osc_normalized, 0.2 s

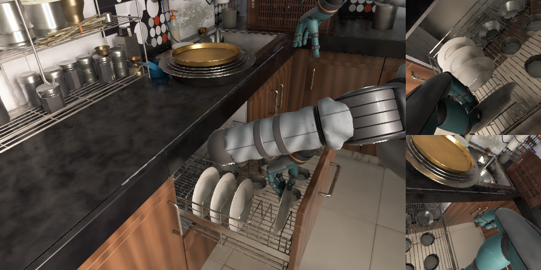R 529 23 1025, 0 0 -100, 100 0 0, 96, tips 15 -12 123, 21 106 124, 4 106 125, -13 107 122, -28 104 102. L 306 174 683, -17 -13 -98, -77 -60 21, 0, tips 15 -37 123, 19 -51 125, 5 -49 123, -12 -46 120, -28 -49 109. Camera -300 543 1318, 82 -17 -54, -24 -97 -6

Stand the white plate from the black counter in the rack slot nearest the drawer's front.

[0.000, 0.000, 0.000, 0.000, 0.000, 0.000, -1.00, 0.000, 0.000, 0.000, 0.000, 0.000, 0.000, 0.000, 0.000, 0.000, 0.000, 0.000, 0.000, 0.000, 0.000, 0.000, -0.010, -0.002, -0.143, -0.055, 0.062, 0.024, 1.00, 0.000, 0.000, 0.000, 0.000, 0.000, 0.000, 0.000, 0.000, 0.000, 0.000, 0.000, 0.000, 0.000, 0.000, 0.000]
